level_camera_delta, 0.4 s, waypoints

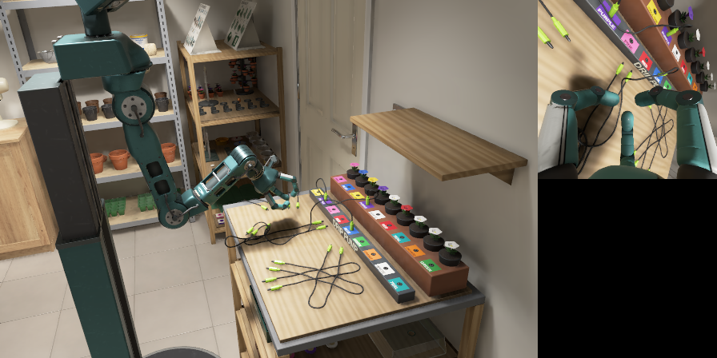R 37 685 1276, 71 70 1, 34 -33 -88, 25, tips 0 -22 136, 18 10 137, -18 10 136. Base. Camera 808, -2 43 90, 100 5 0

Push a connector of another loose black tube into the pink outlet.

R359546483474477526501t500500500i500500500m500500500 B500500500
